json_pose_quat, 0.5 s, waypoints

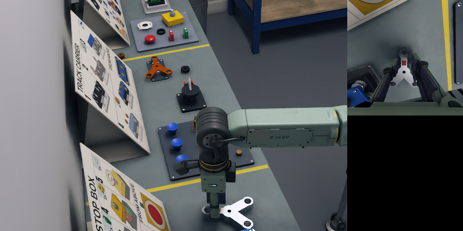R 757 247 33, 0 0 -100, -33 -94 0, 31. Camera 929 915 923, -11 -75 -66, -97 21 -8
{"arm": {"position": [0.757, 0.247, 0.033], "rotation": [0.001, -0.985, 0.170, 0.001], "gripper": 0.031}}

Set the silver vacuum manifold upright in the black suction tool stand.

{"arm": {"position": [0.758, 0.247, 0.021], "rotation": [0.001, -0.985, 0.170, 0.000], "gripper": 0.000}}
